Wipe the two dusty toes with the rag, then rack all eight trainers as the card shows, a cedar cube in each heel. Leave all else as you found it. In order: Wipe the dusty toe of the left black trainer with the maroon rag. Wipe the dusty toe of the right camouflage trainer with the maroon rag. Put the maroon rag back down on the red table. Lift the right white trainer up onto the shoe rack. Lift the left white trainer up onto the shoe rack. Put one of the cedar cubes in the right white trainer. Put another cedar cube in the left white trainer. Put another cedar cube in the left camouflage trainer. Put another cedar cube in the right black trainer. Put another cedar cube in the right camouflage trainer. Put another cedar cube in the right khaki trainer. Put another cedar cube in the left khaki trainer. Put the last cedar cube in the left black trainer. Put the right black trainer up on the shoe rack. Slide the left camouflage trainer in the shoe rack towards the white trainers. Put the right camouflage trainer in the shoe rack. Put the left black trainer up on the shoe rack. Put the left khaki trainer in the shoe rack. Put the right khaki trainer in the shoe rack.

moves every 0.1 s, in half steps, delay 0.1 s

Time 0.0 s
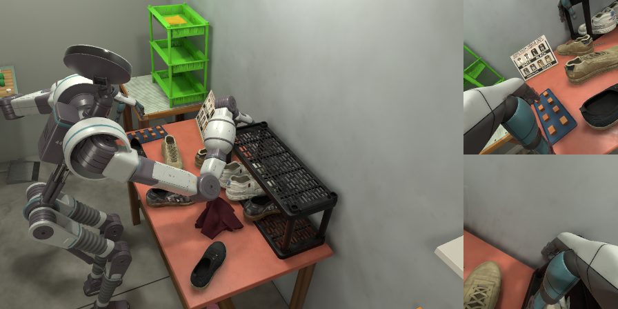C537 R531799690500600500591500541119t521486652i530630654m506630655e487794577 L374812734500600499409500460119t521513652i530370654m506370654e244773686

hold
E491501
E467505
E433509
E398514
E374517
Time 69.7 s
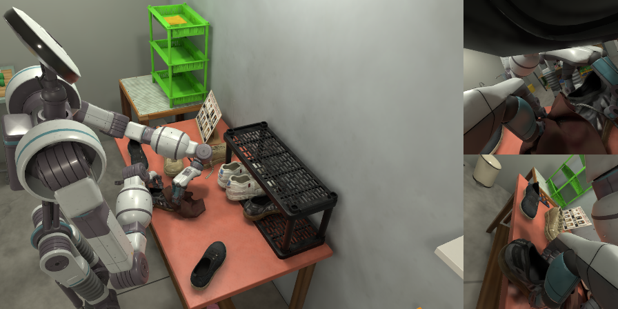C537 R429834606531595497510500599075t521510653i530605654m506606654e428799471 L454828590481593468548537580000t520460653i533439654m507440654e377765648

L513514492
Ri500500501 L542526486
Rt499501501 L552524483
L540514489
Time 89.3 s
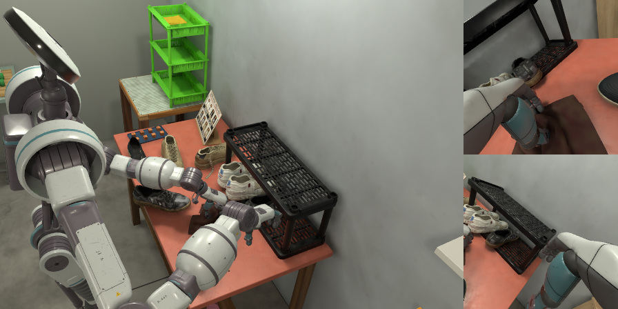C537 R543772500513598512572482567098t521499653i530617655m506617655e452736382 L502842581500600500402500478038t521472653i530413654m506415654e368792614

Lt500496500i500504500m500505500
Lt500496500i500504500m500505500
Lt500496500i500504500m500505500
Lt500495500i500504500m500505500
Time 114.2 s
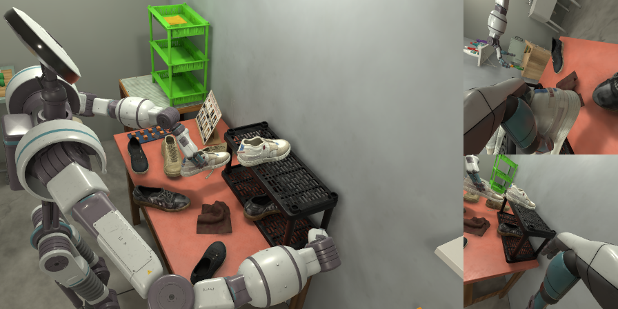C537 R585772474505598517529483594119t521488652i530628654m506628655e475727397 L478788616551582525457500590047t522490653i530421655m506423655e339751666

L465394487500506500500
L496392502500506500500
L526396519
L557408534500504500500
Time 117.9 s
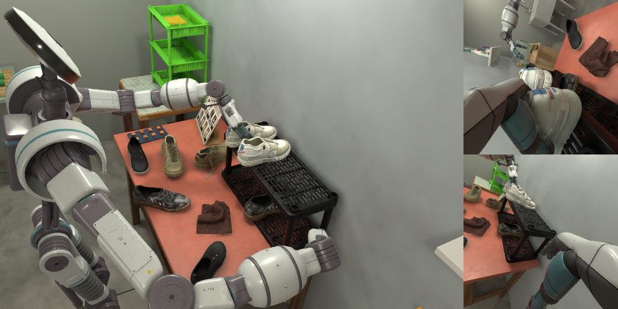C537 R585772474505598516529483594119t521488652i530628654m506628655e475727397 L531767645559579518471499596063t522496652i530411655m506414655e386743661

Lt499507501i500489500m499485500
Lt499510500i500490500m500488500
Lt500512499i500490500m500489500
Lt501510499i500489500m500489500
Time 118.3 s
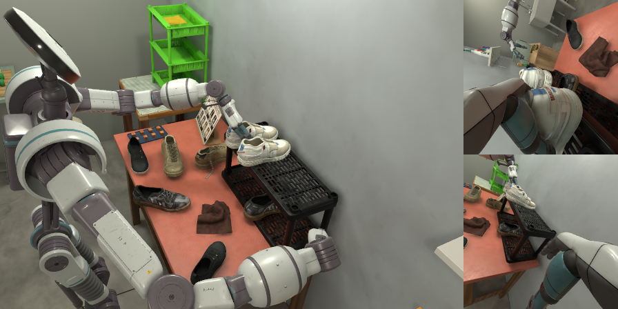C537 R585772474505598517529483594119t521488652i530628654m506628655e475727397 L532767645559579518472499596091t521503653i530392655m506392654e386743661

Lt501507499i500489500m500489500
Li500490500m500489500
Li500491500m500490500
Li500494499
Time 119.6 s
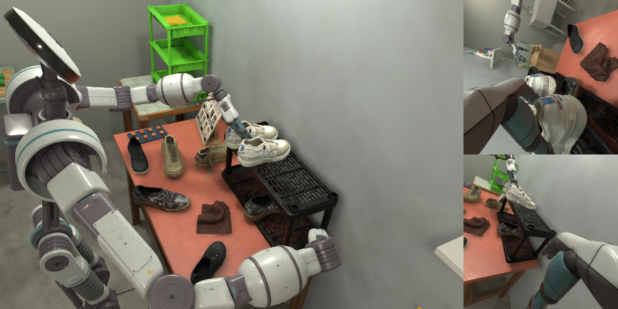C537 R585772474505598517529483594119t521488652i530628654m506628655e475727397 L525757643559579519471499596119t522514652i530372654m506371654e381739665

L455438484
L467452488t500498501
L482474494
L493488500
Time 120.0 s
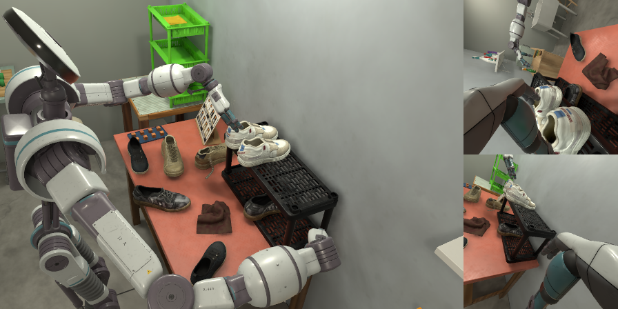C537 R585772474505598517529483594119t521488652i530628654m506628655e475727397 L515744639559579518471499596119t522513652i530372654m506372654e375735670

hold
hold
hold
Li499500500m500503500
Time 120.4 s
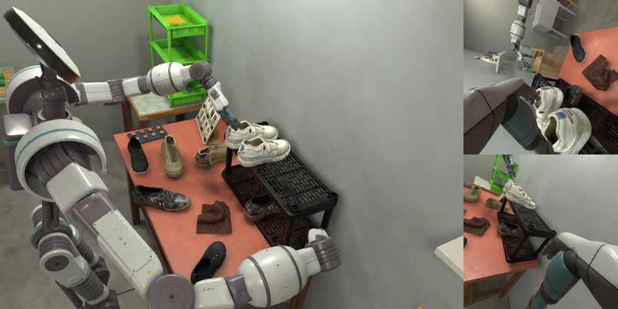C537 R585772474505598517529483594119t521488652i530628654m506628655e475727397 L514743639559579518472499596119t522512652i530372654m506372654e374735670

Li497499500m500523496
Lt500501500i494499499m501557478
Lt500502500i493499499m502567449
Lm502548445
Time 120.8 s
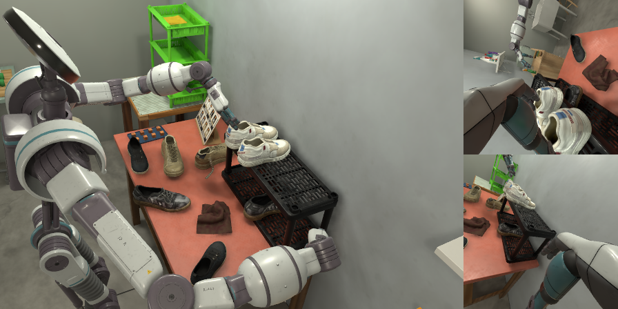C537 R585772474505598517529483594119t521488652i530628654m506628655e475727397 L514743639559579518472499596100t522513652i526373654m506413643e374735670

Lm502519461
hold
Lm500501495
Lt500495501i500501500
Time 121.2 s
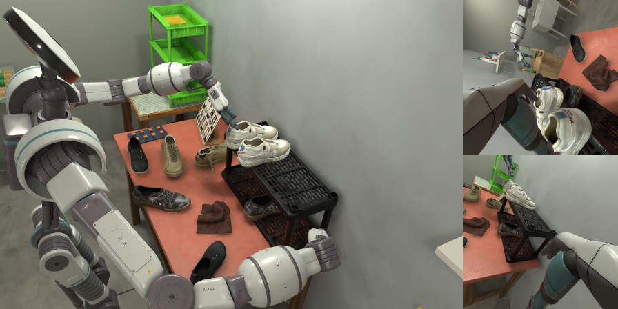C537 R585772474505598517529483594119t521488652i530628654m506628655e475727397 L514743639559579518472499596085t522514652i522371653m509446594e374735670

L484504508499496502500t499492501i499504501m500500499
L460508521499490504500t499489501i499507501
L438510544498482506500t500489500i500509501
L426510565497476508500t500489500i500510501
L424516578494472508500t500489500i500510500
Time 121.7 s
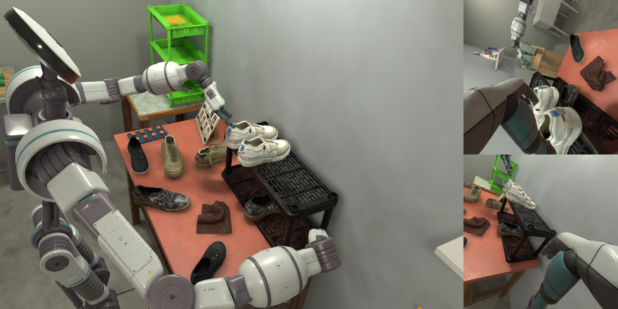C537 R585772474505598517529483594119t521488652i530628654m506628655e475727397 L507744644555580521465499594070t521502653i521378654m509446593e367734672

L427522583493468510500t500489500i500511500
L433530585495466511500t500489500i500511500e418476517
L436536585495466511500t500488500i500511500e422476515
L439540584493466510500t500489500i500511500e429478510
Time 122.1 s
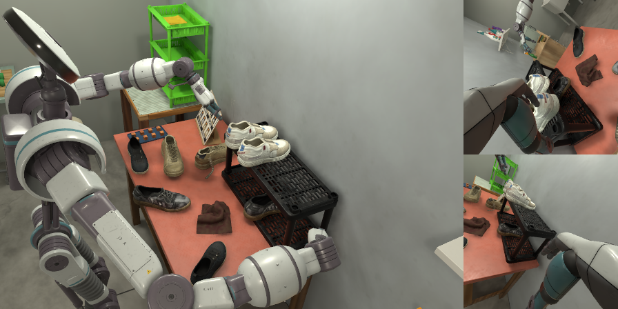C537 R585772474505598517529483594119t521488652i530628654m506628655e475727397 L492749661544585529446500584050t521489653i522391654m509446593e349731676

L439548584490464510500t500490500i500511500
L442546584490462510500t500491500i500511500
L441554581490462510500t500492500i501511500
L444554578490462507500t500498500i500505500m500500499
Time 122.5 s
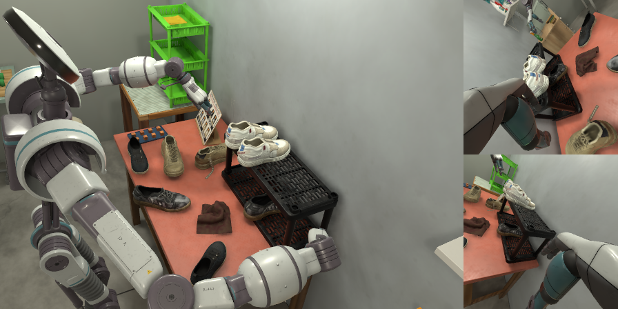C537 R585772474505598517529482594119t521488652i530628654m506628655e475727397 L479758678530590533426500567031t521477653i521405655m509446593e335727678

L447554577490462507500t500503500i500500501m500500499
L448554576488462506500t500501500i500501500m499500500
L446558575488462506500t500497500i500504500m500500501
L446558575489462505500
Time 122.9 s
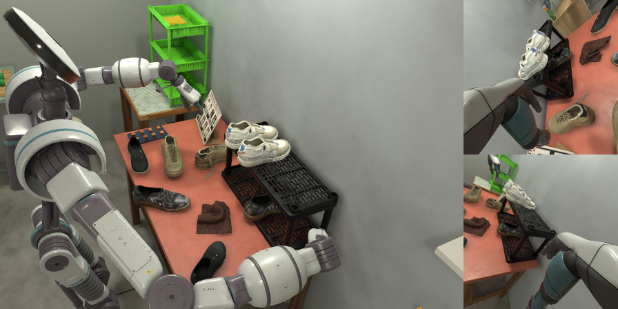C537 R585772474505598517529483594119t521488652i530628654m506628655e475727397 L467770694516594532411500545028t521476653i522409655m508446592e326725678

L446558575489462505500t501495499i501506499m501500500
L446558575488462503500t501481496i503519495m500500497
L446560575486462502500t500499500i500500501m499500500
L443560575487462501500t500496500i500503500m500500499
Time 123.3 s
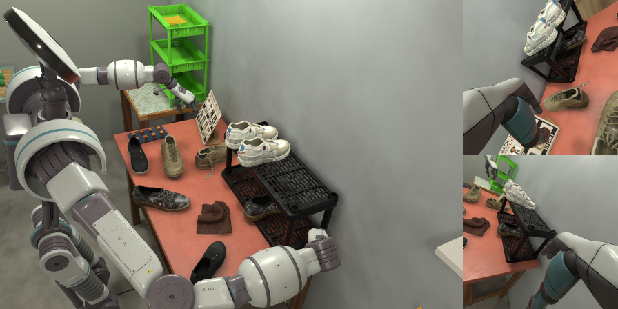C537 R585772474505598517529483594119t521488652i530628654m506628655e475727397 L457780707506596527403500523020t522471653i523415654m509446593e319723677

L440562575487462501500t499509502i498490502m500500502
L439562577488464499500e478494496
L438564576488464499500
L436562575490464497500
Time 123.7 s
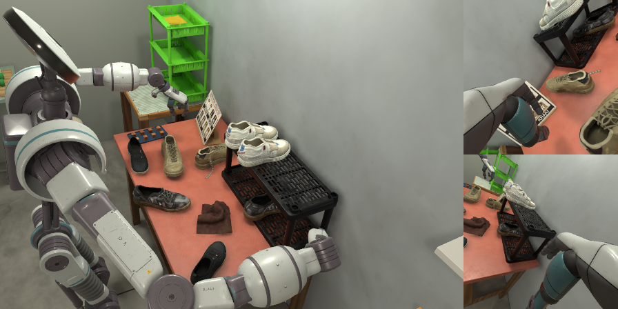C537 R585772474505598517529483594119t521488652i530628654m506628655e475727397 L443795724499599516400500493017t521469653i523416654m509446593e314723676

L434566574490464497500
L434564574490466497500i500499500
L436566572491468496500
L440570563491470496500
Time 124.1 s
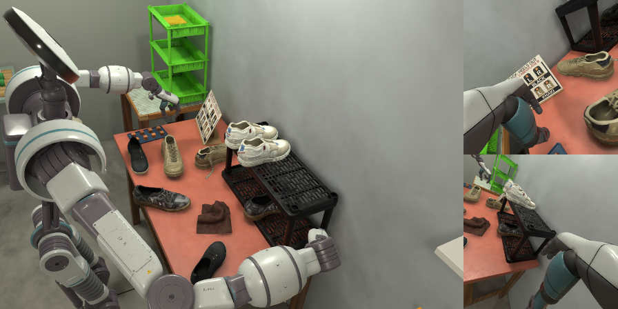C537 R585772474505598517529483594119t521488652i530628654m506628655e475727397 L430808739497600507405500468020t521471653i522414654m509446593e311725675

L447574553494474495500
L464568536495480496500
L480556520498486499500
L494534508500490500500
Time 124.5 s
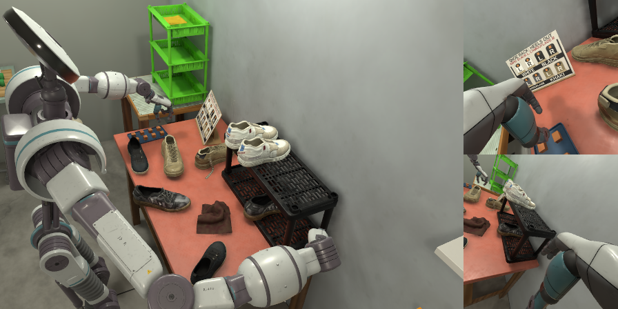C537 R585772474505598517529483594119t521488652i530628654m506628655e475727397 L419822750500600500413500451021t521471653i523414654m509446593e312731672

L500516500500496500500
hold
hold
L495526494
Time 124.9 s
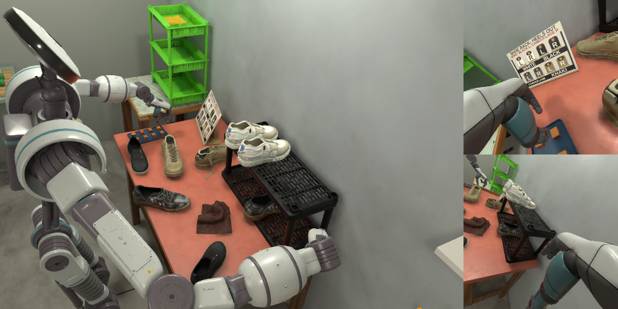C537 R585772474505598517529483594119t521488652i530628654m506628655e475727397 L419826751500600500415500448021t521471653i523414654m509446593e313733672

L491552489
L492568487
L497560493t500498500i500501500e516528492
L498548499t500495500i500504500
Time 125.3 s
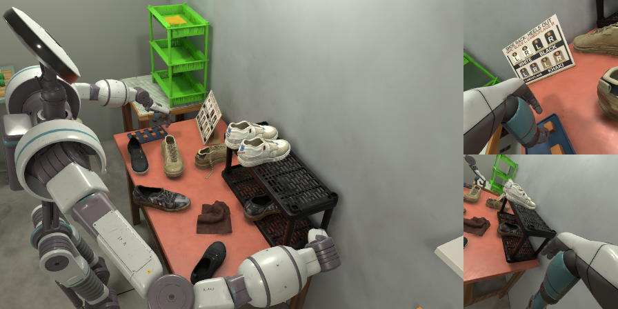C537 R585772474505598516529483594119t521488652i530628654m506628655e475727397 L417835749500600499415500448021t521471653i523414654m509446593e314737670

L500534500
L500518500t500495500i500504500
Lt500496500i500499500
Lt500496500i500499500
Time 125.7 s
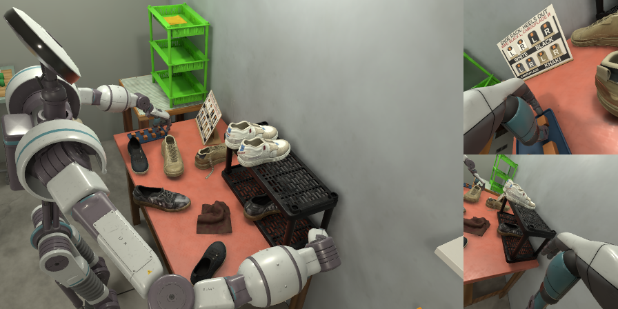C537 R585772474505598516529483594119t521488652i530628654m506628655e475727397 L417842749500600500415500448015t521466653i523416655m509446593e317741669

Lt500496500
Lt500496500
Lt500496500i500499500
Lt500496500
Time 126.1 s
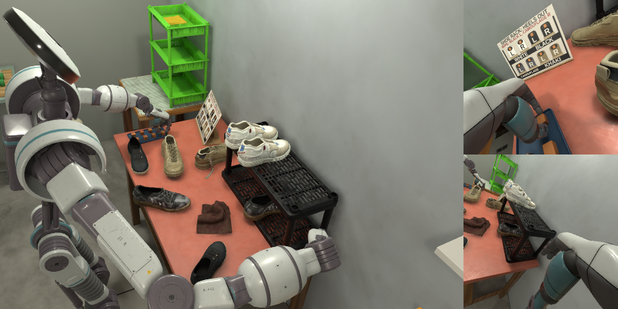C537 R585772474505598517529483594119t521488652i530628654m506628655e475727397 L417842749500600500415500448010t521461653i523416655m509446593e317741669

Lt500496500
Lt500496500
Lt500496500
L500500500t500499500
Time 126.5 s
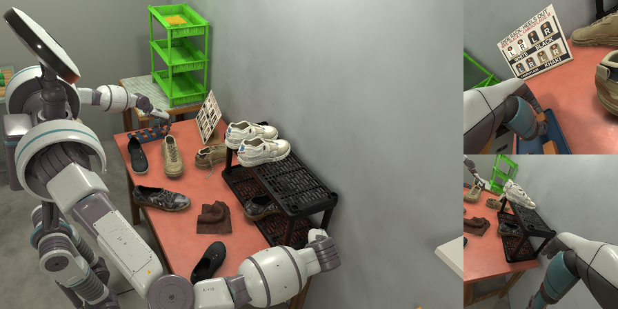C537 R585772474505598517529483594119t521488652i530628654m506628655e475727397 L417842749500600500415500448006t522457653i523416654m509446593e317741669

L500480500t500498499i500503500m500500499
L504454498t501494498i501508499m500500496
L516426485t501490496i501512497
L531414463m500500496
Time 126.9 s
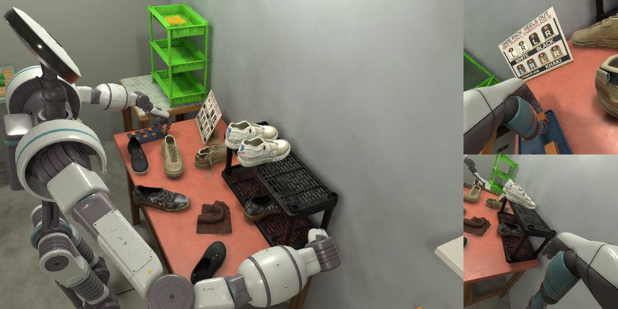C537 R585772474505598516529483594119t521488652i530628654m506628655e475727397 L417840749500600500415500448005t522456653i523416655m509446593e315738670

L543410447t500489497m500500496
L549412442500502500500t501489497m500500496
L555416438m500500496
L556418437m500500496
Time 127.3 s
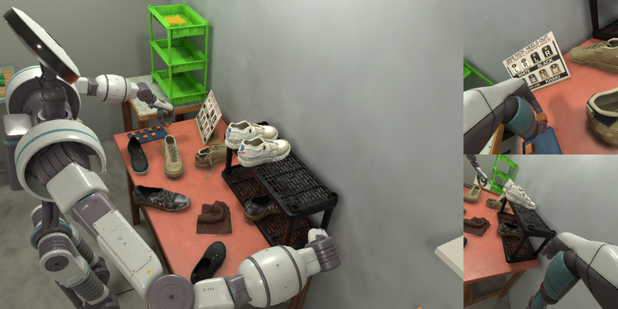C537 R585772474505598517529483594119t521488652i530628654m506628655e475727397 L424823741500600500415500448003t521455653i523418654m509446587e309729673

L557418438
L558420436497502500500m500500496
L561422433
L561424433500502500500
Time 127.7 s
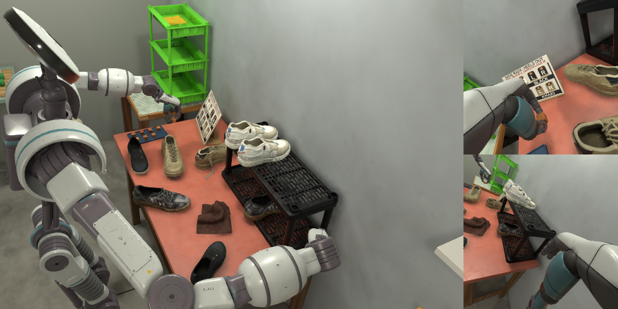C537 R585772474505598517529483594119t521488652i530628654m506628655e475727397 L436804727500600500414500449003t521455653i523417654m509446582e309724674

L562426434500502500500m500499498
L564428432e534506507
L565430431498502499500
L565430431
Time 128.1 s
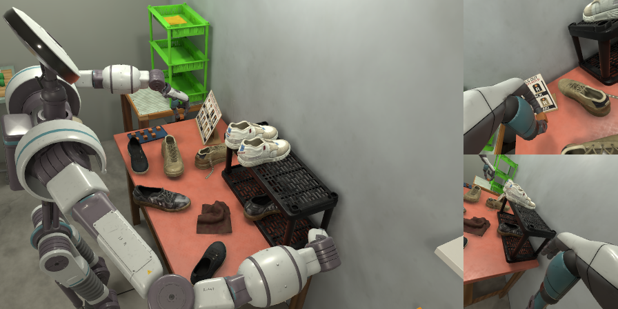C537 R585772474505599516529483594119t521488652i530628654m506628655e475727397 L449788713500600500414500450003t521455653i523417654m509445579e314725675

L566432429499502502500
L568434430499502502500
L569436429
L569438429500502500500
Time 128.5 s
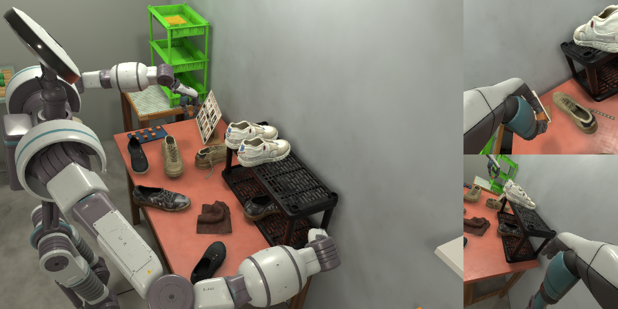C537 R585772474505599516529483594119t521488652i530628654m506628655e475727397 L463774699500600500413500451003t521455653i523417654m509445579e325729676

L571438426500504500500
L571442426
L572444424
L573446427500502500500e592508492
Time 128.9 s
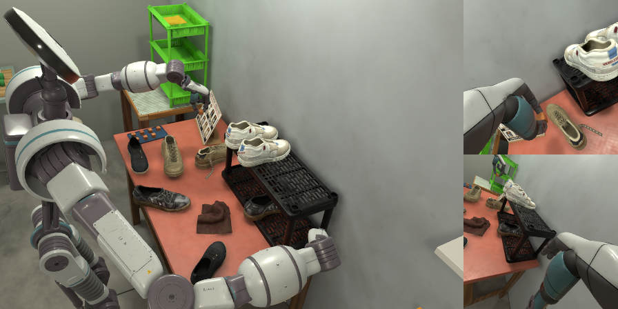C537 R585772474505599516529483594119t521488652i530628654m506628655e475727397 L477761684500600500412500452003t521455653i523417654m509445579e342734676

L574448425e596502490
L575450423500502500500
L575452421
L576454422500502500500
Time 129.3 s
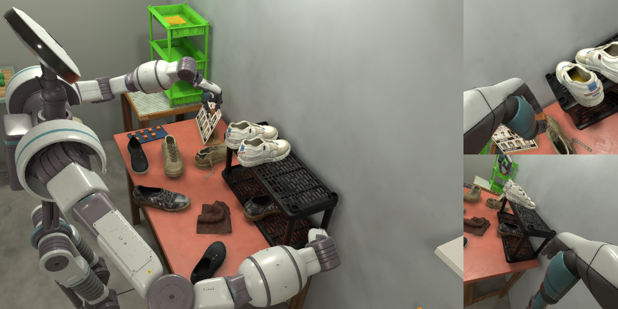C537 R585772474505599516529483594119t521488652i530628654m506628655e475727397 L492751668500600500412500453003t521455653i523417654m509444579e361735673

L576456419
L576460419500502500500
L576462419
L577466417498502499500e596484463
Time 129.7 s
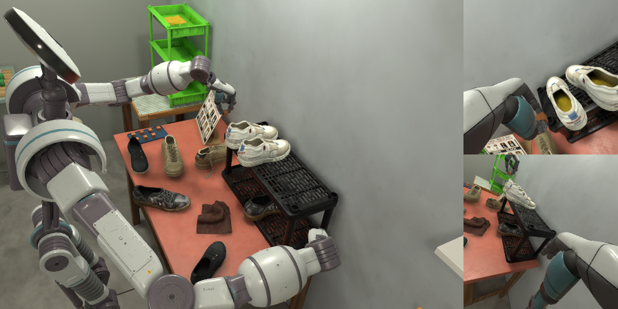C537 R585772474505599516529483594119t521488652i530628654m506628655e475727397 L507741652499600500411500454003t521455653i523417654m509444579e383735668

L578470416
L577474415500502500500
L578482413
L578488413501502498500
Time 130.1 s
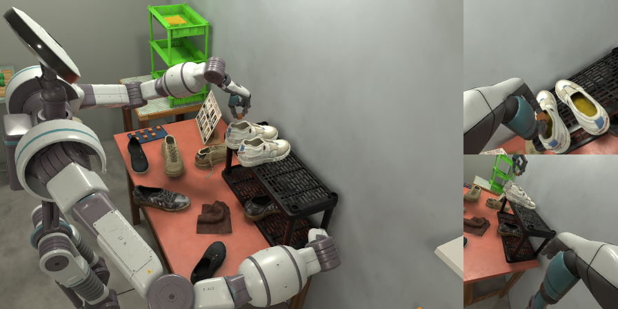C537 R585772474505599516529483594119t521488652i530628654m506628655e475727397 L521736637500600499411499455003t521455653i523417654m509444579e402731659

L571504418
L562518429e556498454
L541532450
L523534472
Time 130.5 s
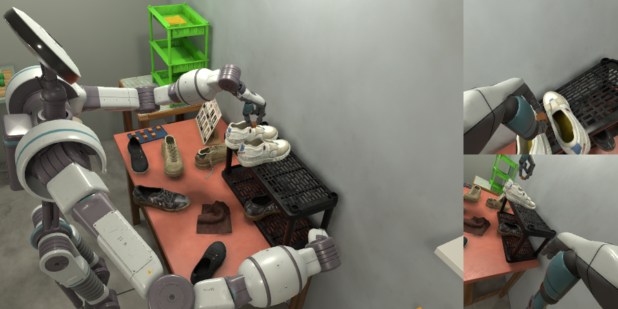C537 R585772474505599516529483594119t521488652i530628654m506628655e475727397 L536735620499600500410499456003t521455653i523417654m509444579e418730648

L509526491
L501510498
hold
hold
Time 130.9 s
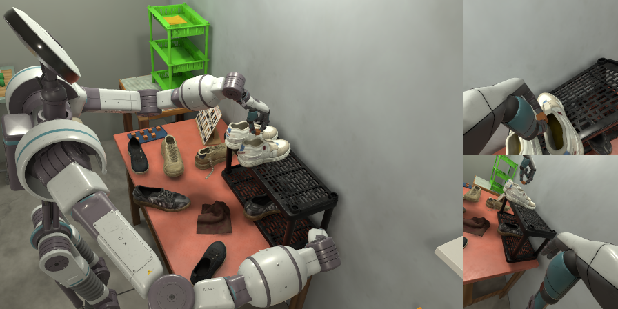C537 R585772474505598516529483594119t521488652i530628654m506628655e475727397 L541740615500600500410500456003t521455653i523417654m509444579e420732645

L501522498
L501546498
L500564497499498502500
L501562498
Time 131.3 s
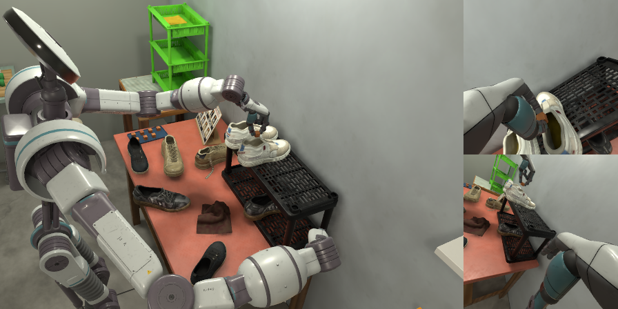C537 R585772474505598517529483594119t521488652i530628654m506628655e475727397 L541744614500600500410500456003t521455653i523417654m509444579e418734645

L501552498
L498544499t501492498i501508499
L500530500t500497499i500503499
L500522500t500501500i500499500
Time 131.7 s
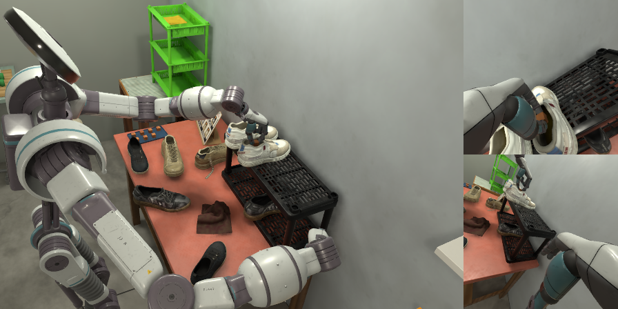C537 R585772474505598516529483594119t521488652i530628654m506628655e475727397 L541756614499600500411499455003t521455653i523417654m509444579e416739643

L500514500
Lt500501500i500499500e496498505
Lt500501500
Lt500501500i500499500
